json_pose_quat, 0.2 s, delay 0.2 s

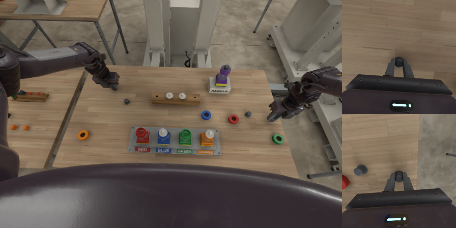R 476 -482 24, 0 0 -100, 0 -100 0, 21. L 635 335 28, 24 0 -97, 0 -100 0, 21. Base. Head 2 62. Camera 124 1 692, 47 2 -88, 4 -100 0
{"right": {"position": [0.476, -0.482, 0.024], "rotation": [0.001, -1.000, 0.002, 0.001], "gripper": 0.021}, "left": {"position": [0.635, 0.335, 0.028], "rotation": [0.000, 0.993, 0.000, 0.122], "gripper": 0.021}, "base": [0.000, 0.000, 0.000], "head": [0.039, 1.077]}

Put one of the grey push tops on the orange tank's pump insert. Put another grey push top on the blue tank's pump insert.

{"right": {"position": [0.453, -0.424, 0.063], "gripper": 0.000}, "left": {"position": [0.591, 0.291, 0.066], "rotation": [0.001, 0.993, 0.000, 0.122], "gripper": 0.000}}
